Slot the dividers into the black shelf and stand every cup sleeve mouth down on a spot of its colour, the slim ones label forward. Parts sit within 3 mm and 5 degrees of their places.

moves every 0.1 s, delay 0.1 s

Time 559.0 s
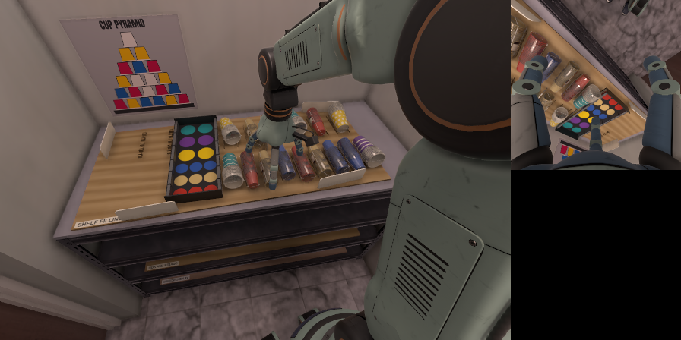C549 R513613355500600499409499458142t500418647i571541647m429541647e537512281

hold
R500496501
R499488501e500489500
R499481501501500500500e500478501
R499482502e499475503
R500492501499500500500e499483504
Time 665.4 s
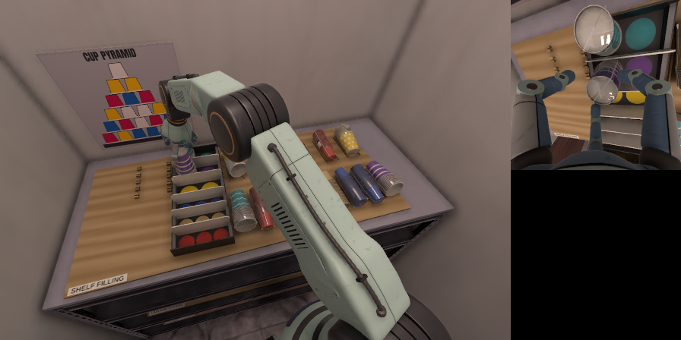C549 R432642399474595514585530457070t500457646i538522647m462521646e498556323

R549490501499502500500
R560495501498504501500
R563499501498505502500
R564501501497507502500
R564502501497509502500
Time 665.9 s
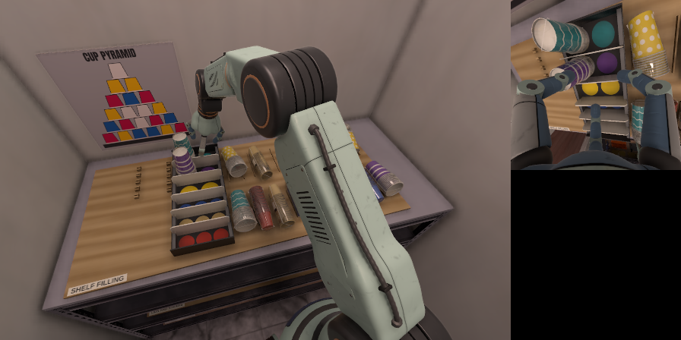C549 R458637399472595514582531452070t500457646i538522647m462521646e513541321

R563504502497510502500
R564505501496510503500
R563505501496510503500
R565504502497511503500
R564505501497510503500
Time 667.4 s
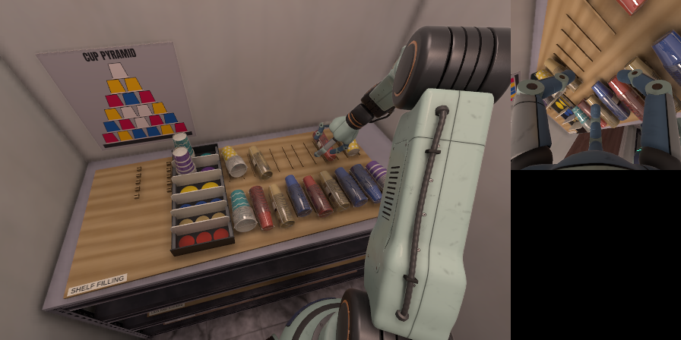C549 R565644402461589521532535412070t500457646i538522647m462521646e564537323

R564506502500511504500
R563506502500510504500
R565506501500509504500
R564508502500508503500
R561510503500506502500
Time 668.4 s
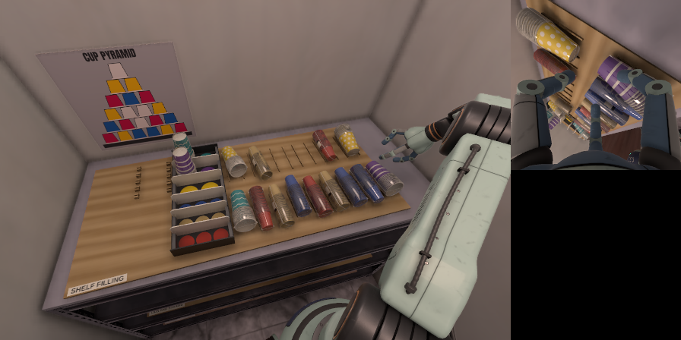C549 R627656405457585531505536407070t500457646i538522647m462521646e600569326

R498507503
R498504502
hold
hold
hold
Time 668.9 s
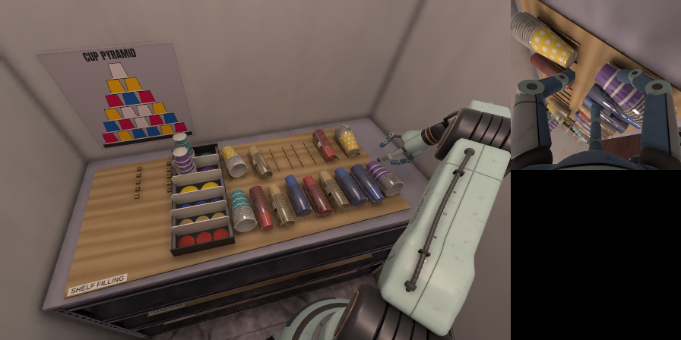C549 R626659407457585531505537407070t500457646i538522647m462521646e601570327

R498505501m500501500
R496511503
R493519505
R491524507
R491525507
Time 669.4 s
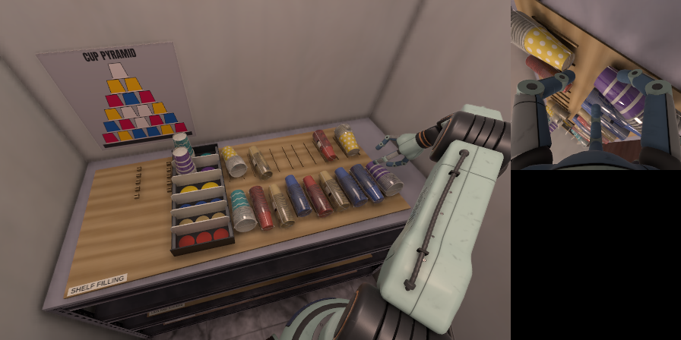C549 R624665408457585531505536407071t500457646i538522647m462522646e600573328

R492520506
R494514504500501500500
R497508502
R499504501
hold
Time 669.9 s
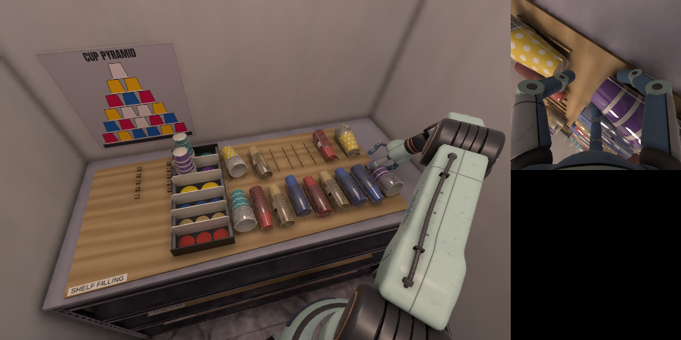C549 R621673410458585531504536407071t500457646i538522647m462522646e599578331

hold
R499501499t500506500i495497500m505497500
R498501499500499500500t500512500i490494500m510494500
Rt500512500i490494500m510494500
Rt500499500i499499500m501500500
Rt500499499i495498498m505499498
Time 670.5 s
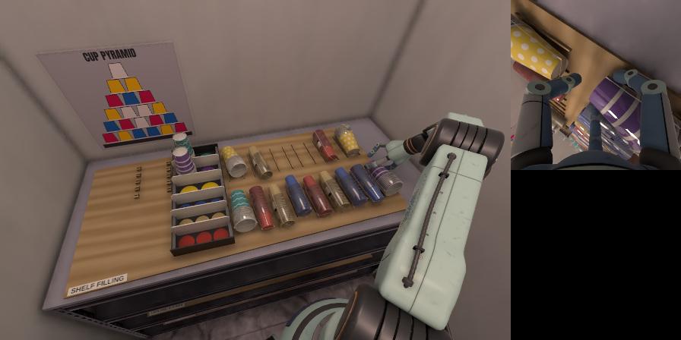C549 R621673410457585531505536407057t500468647i534518647m466518647e599578331

Rt500500499i492498498m507498498
Rt500506499i489496498m510496498
R500501500i490496498
hold
R500500500
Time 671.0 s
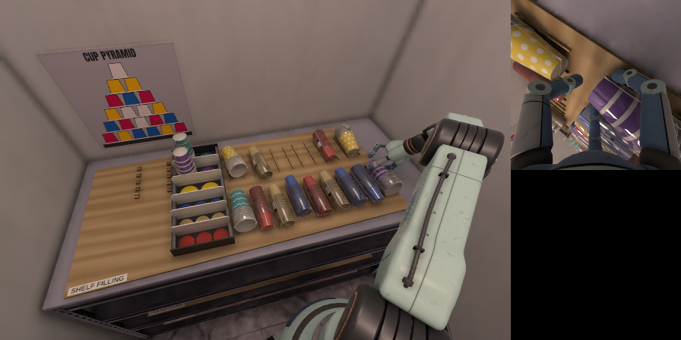C549 R620674410457585531505536407053t500470645i533516647m466516646e599579331

R500496499500498500500
R500490497501496500500
R500481494503494496500
R500473490502492491500
R501464482495491483500
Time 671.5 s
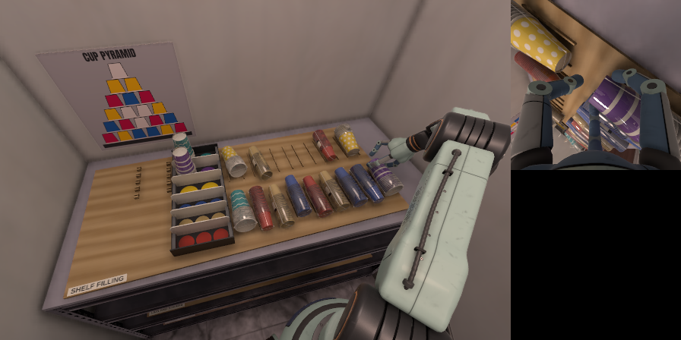C549 R620668408459586530513539409053t500471645i534515647m467516646e598574330

R502461474486491476500
R503465467473494473500
R507474462462499472500
R512484459457503474500
R515493456457505479500
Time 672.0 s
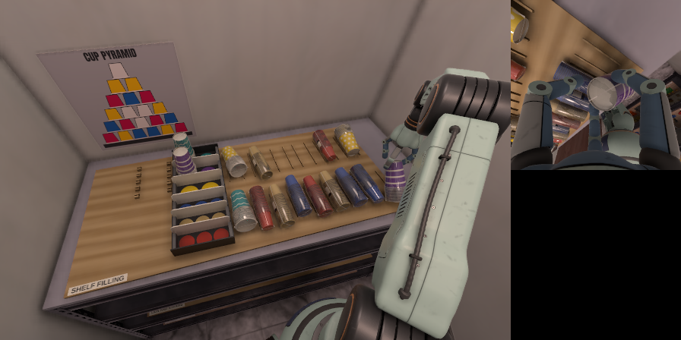C549 R624651390499599485530486406052t500471645i533515646m467516646e585555329

R514499457466505487500i491499498
R512500461478504493500
R509488470489502497500
R505474481
R502463491
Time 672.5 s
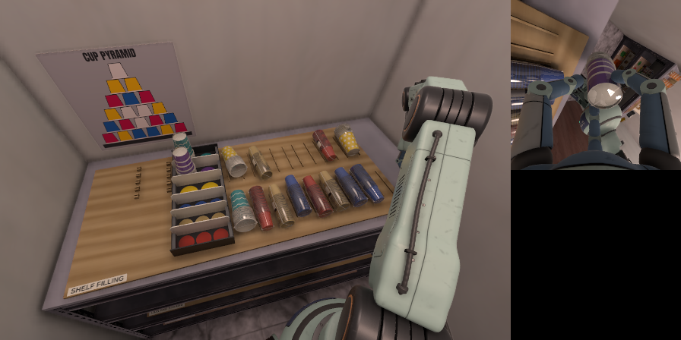C549 R631646369512583445519444420052t500471645i533515646m467516646e583563334

R501459497
R500467500
R500479500
R500491500
hold
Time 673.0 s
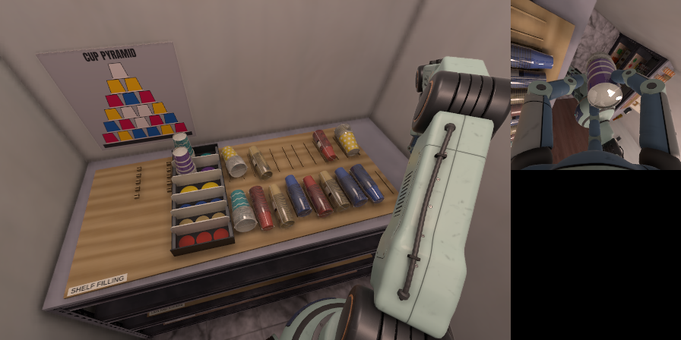C549 R631630368512582445519443420052t500471645i533515646m467516646e582554330

hold
hold
hold
hold
hold
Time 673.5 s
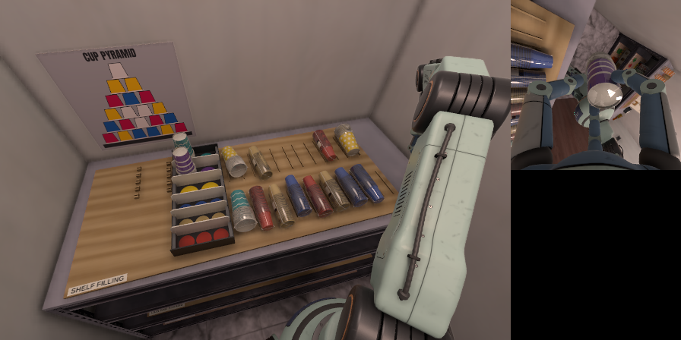C549 R631630368512582445519443420052t500471645i533515646m467516646e582554330

hold
hold
R500499500
hold
hold
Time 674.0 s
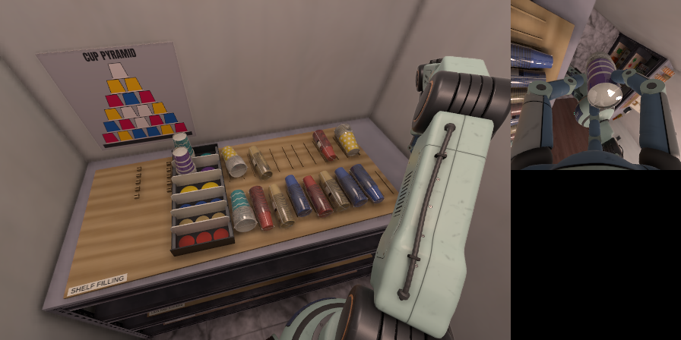C549 R631629368512582445519443420052t500471645i533515646m467516646e582554330

hold
R493500502
R484500505
R469499509501499500500
R455498513502498500500
R445497514503497501500
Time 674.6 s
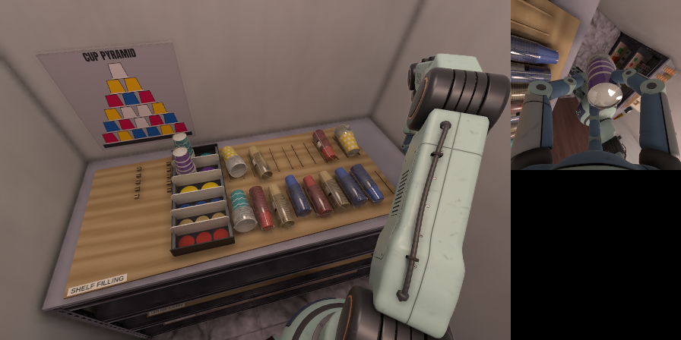C549 R621629371513583446520444419052t500471645i533515646m467516646e575550330

R438496514504496501500
R437495512506495502500
R436494510507493503500
R436493509508492503500
R436493510509492504500
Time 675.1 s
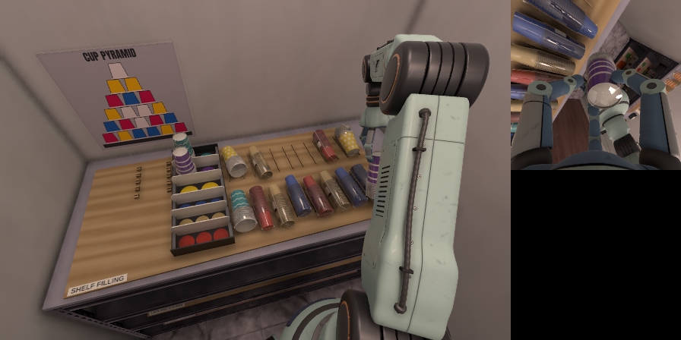C549 R591627377516588454528452417052t500471645i533515646m467516646e560541327

R436493510509492504500
R436493509508492504500
R436493509508492505500
R437494509509492506500
R436495509509491506500
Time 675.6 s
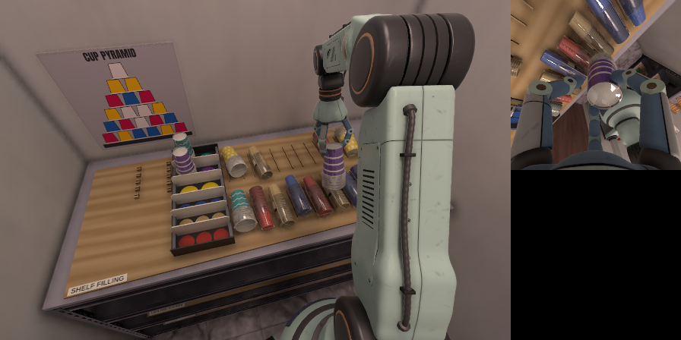C549 R552624383515595473546469417052t500471645i533515646m467516646e541530318

R437495509508491505500
R436495510508491506500
R437495510508491507500
R436496510508491507500
R436496511508491507500
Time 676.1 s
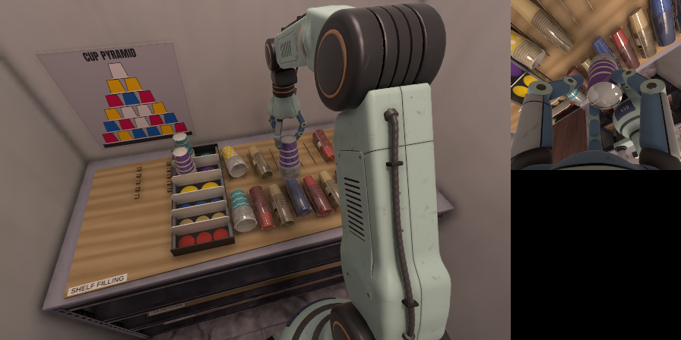C549 R520621388509599489561486422052t500471645i533515646m467516646e532529315

R437497512508491507500
R438498512508491508500
R437499513507490508500
R438500514506491508500
R438502517505493507500
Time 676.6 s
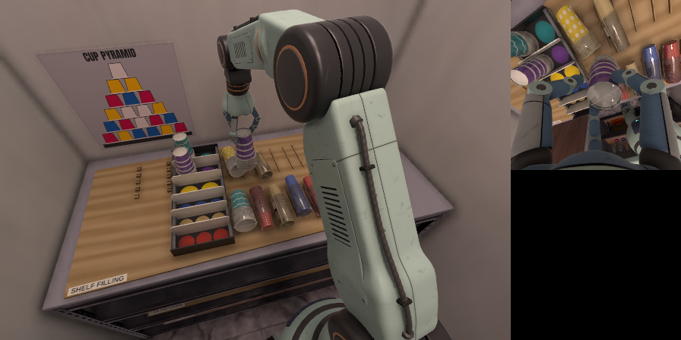C549 R481620395496600505575506435052t500471645i533515646m467516646e518535317

R439504518504495505500
R446506517503497503500
R457508514
R474512509
R489514505
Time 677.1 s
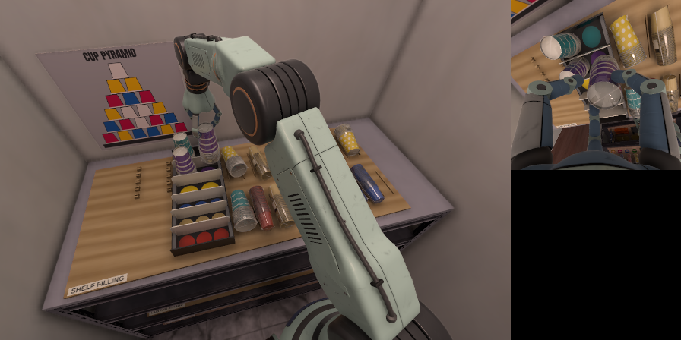C549 R452623403489599509579514440052t500471645i533515646m467516646e505552325

R497510502
R500507500
hold
hold
hold
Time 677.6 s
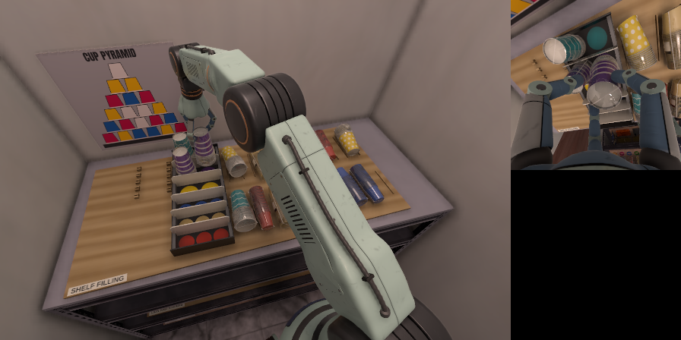C549 R451627404489599509579514440052t500471645i533515646m467516646e504553325

hold
hold
R500500500
hold
hold
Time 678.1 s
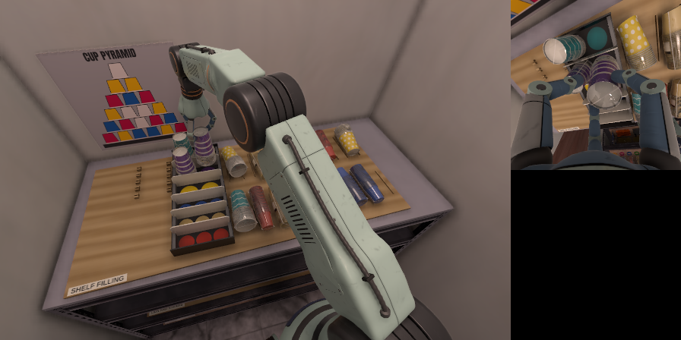C549 R451627404489599509579515440052t500471645i533515646m467516646e504553325

hold
hold
R500500500
hold
hold
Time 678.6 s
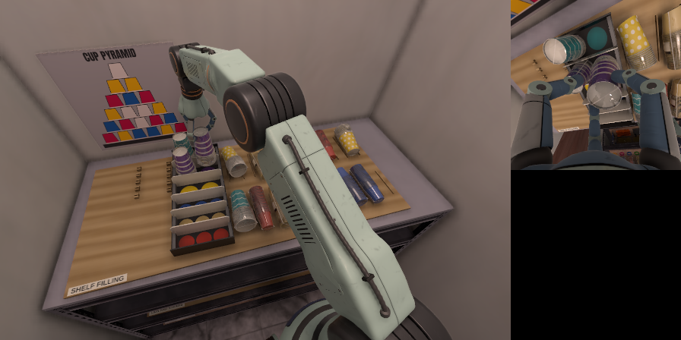C549 R451627404489599509579514440052t500471645i533515646m467516646e504553325

hold
hold
hold
hold
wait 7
R500503500
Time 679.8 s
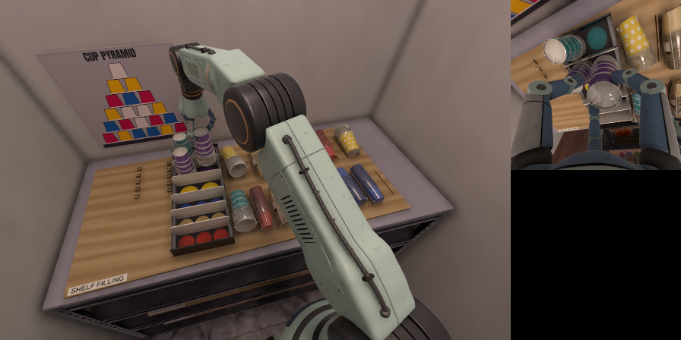C549 R451627404489599509579514440052t500471645i533515646m467516646e504553325

R499507499
R498511498499500500500
R497513499499500499500
R497517500
R498521500
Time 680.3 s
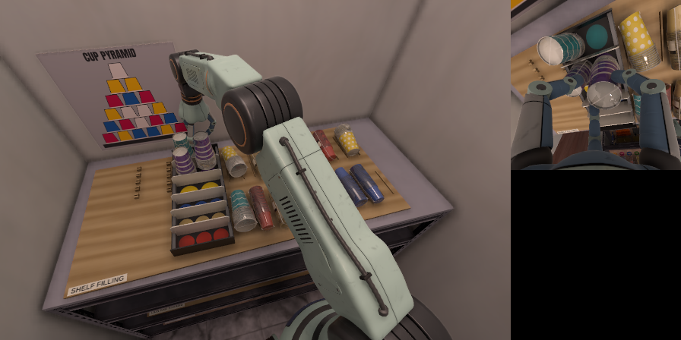C549 R450633404490599508579513440052t500471645i533515646m467516646e503555326

R499522500
R499521500499500500500
R499518500
R500514501
R501509501
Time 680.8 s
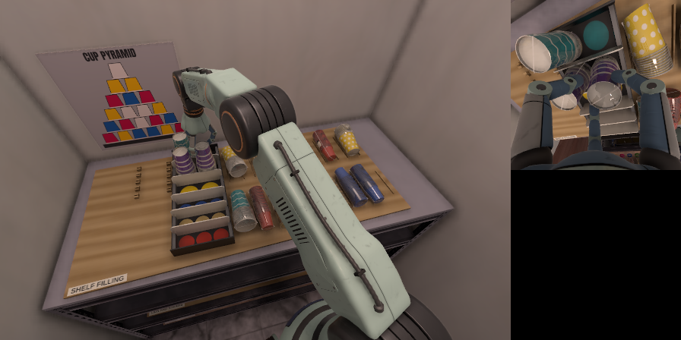C549 R449644404490599507579512440052t500471645i533515646m467516646e501560328

R501506501
R500503500
hold
R500500500
hold
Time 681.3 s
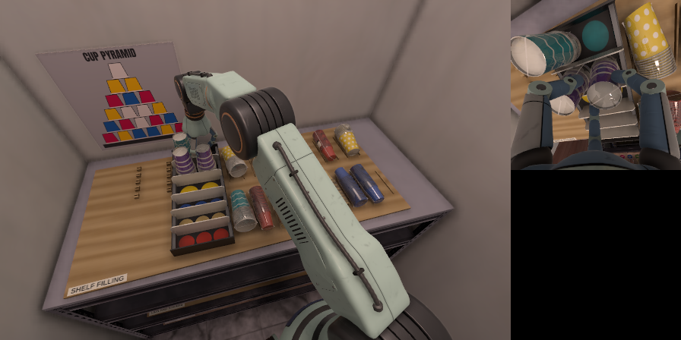C549 R449646404490599507579512440052t500471645i533515646m467516646e501561329

hold
hold
hold
hold
R500501500
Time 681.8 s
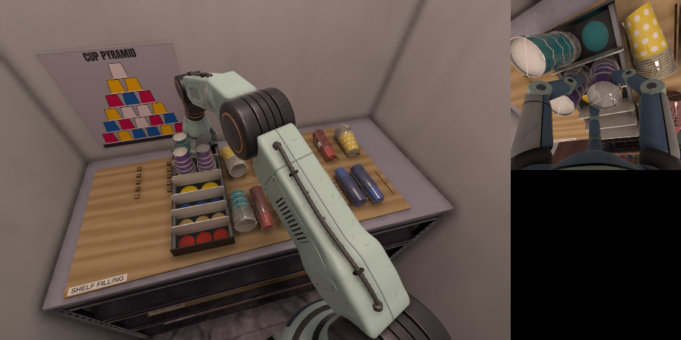C549 R449646404490599508579513440052t500471645i533515646m467516646e501561329

R500502500t500496500i495501499m505500499
R500502500t500490501i501504500m500504500
R501501499t500487501i504506500m496506500
Ri504506500
Ri503506500m497504500
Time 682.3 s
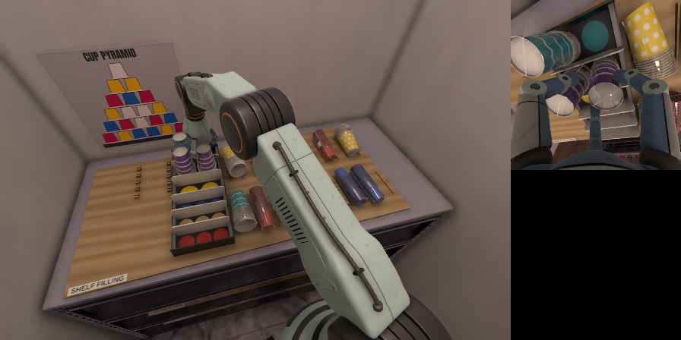C549 R449647404490599508579513440064t500460646i536519646m465520646e501561329

Ri502502500
Ri500501500m499500500
Ri500499500
hold
R500499500
R500495500
R501489500
R507484500
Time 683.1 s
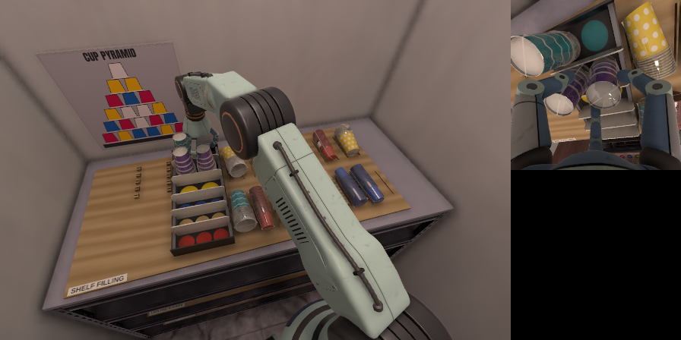C549 R450645404490599507579512440070t500457646i538521646m462521646e502560328

R517482500
R535486500499502499500
R551493500498504498500
R560498500497507497500
R565502499496511496500
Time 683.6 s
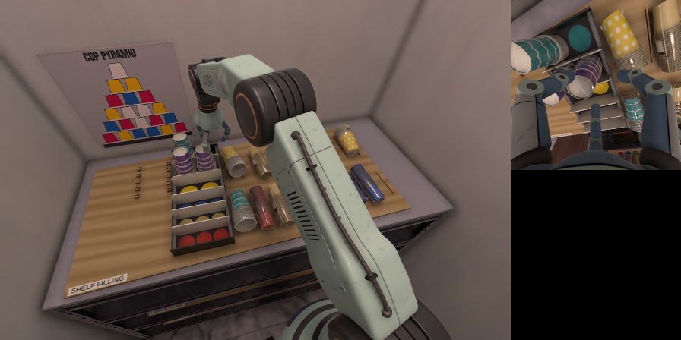C549 R467639404492599506576510436070t500457646i538521646m462521646e512548326

R564505500495512495500
R564506500495513494500
R565507500494514494500
R565508500494513495500
R564509500494513496500
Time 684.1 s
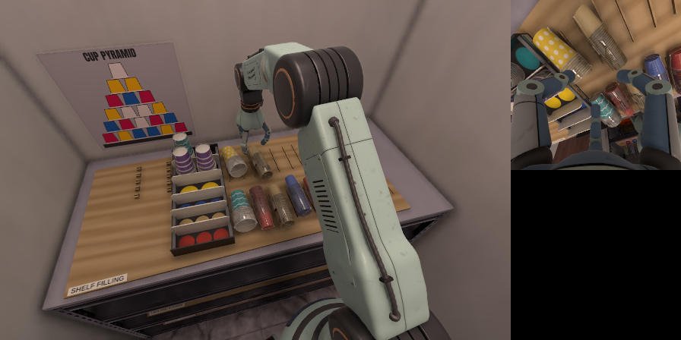C549 R500641404500600499561499421070t500457646i538521646m462521646e524544328

R564509501494513496500
R564509500493513496500
R563510500493513496500
R564512500494512496500
R563513500494511497500
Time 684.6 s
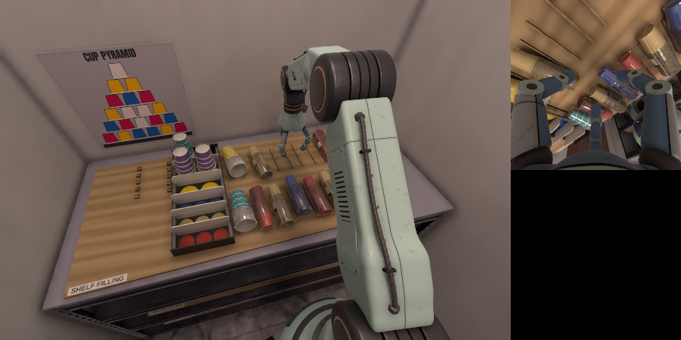C549 R536646403505599486539485409070t500457646i538521646m462521646e538548333

R559515499495509498500
R552518498497506499500
R535520497
R519520496
R507515497
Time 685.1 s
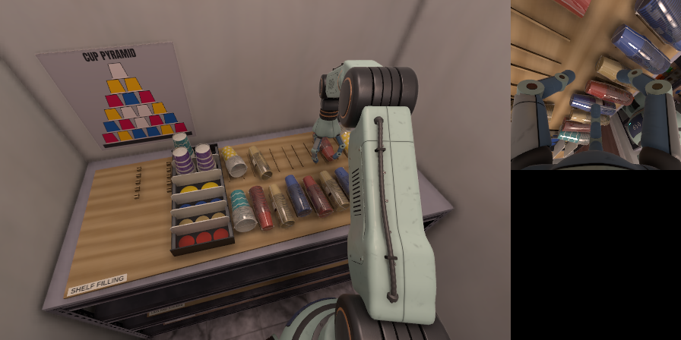C549 R566657402505597477525477406070t500457646i538521646m462521646e553556339

R502509499
R500505499
hold
hold
hold
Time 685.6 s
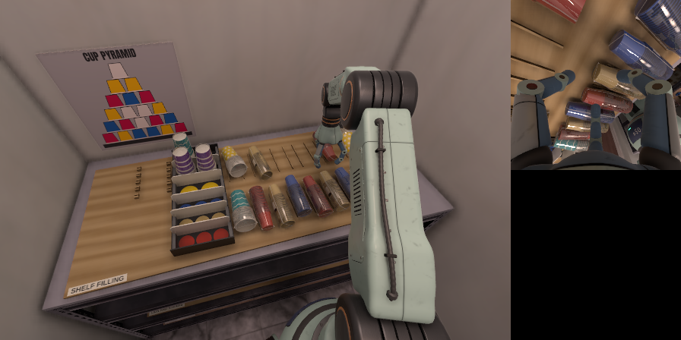C549 R567660401505597478525477406070t500457646i538521646m462521646e553557340

hold
R500503500t500505500i496498500m504498500
R500507499
R500514499t500505500i496498500m504498500
R501520498t500505500i496498500m504498500
R501523497i496498500m504498500
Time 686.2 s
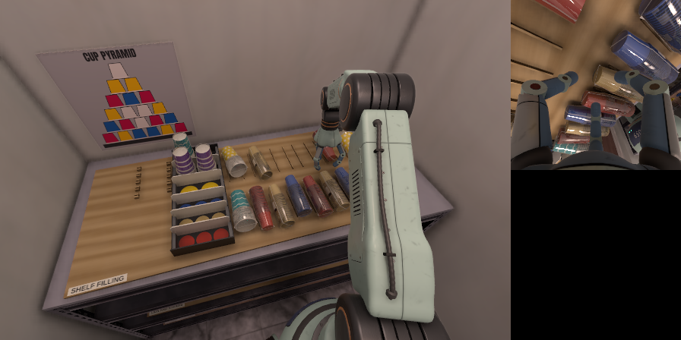C549 R567666401505597478526477406060t500463646i533519646m466519646e554560341

R501523497t500501500i498499500m502499500
R501518497t500504499i494497499m506497499
R501514497t500502500i498499500m502499500
R500509498t500505499i494497499m506497499
R500506499t500499501i501500501m499500501
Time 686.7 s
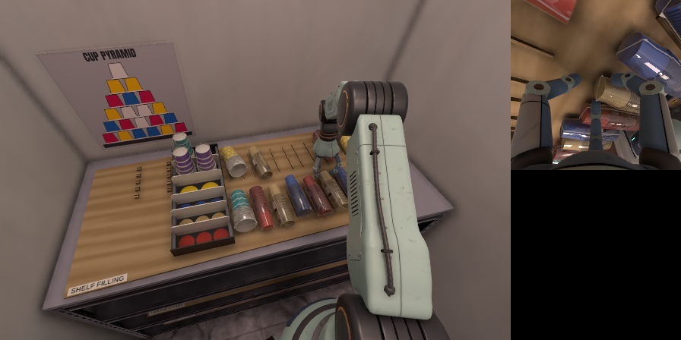C549 R567675399505597478525477406050t500467646i529517646m471517646e554563342

hold
Ri503502501m498502501
Rm499501500
Rt500499500i501501500
Rt500506500i495497500m505497500
Ri495497500
R499501501t500506500i495497500
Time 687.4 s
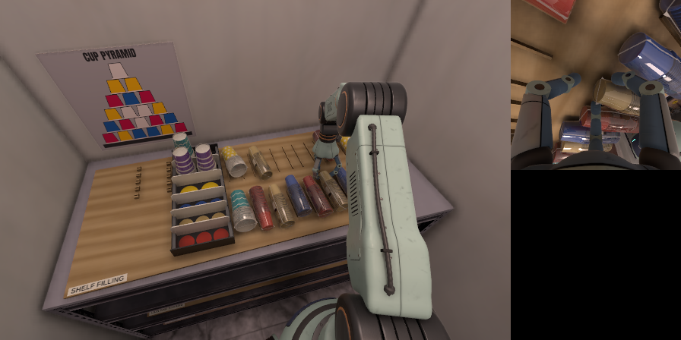C549 R567676399505597478525477406048t500469647i528516647m472516647e554564343

Rt500501499i498499499m502499499
R500501500t500503499i494497498m506497498
Rt500504498i493496497m507496497
hold
hold
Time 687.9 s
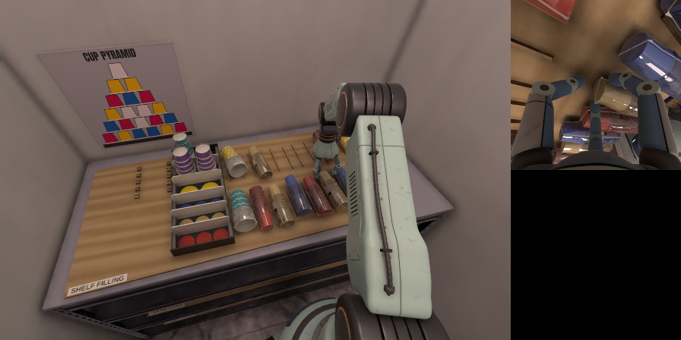C549 R567676399505597478525477406042t500474646i527514647m473514647e554564343

hold
R500496499
R500490498
R501481495
R503471490500500499500
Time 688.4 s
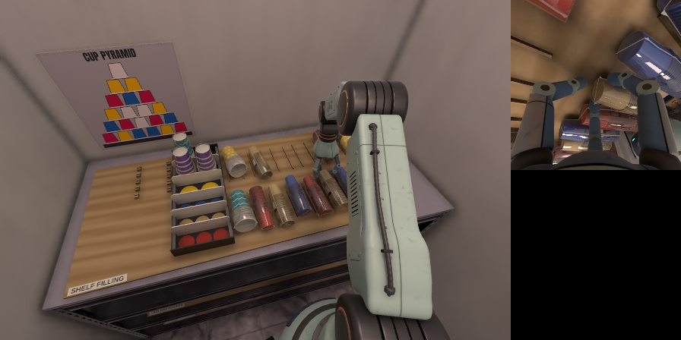C549 R567673398505597478525477406039t500476645i527512646m474513646e554561341

R505463482497500499500
R507458474495500499500
R509459467492500498500
R511465461489500497500
R512473456488500497500
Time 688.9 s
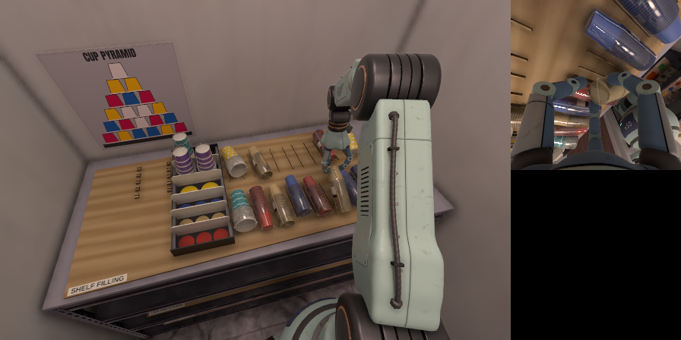C549 R570655387507596472525471408039t500476645i527512646m474512646e554547333

R513480452488500497500
R514488450490500497500
R512492454493500498500
R509485465495500499500
R506474477
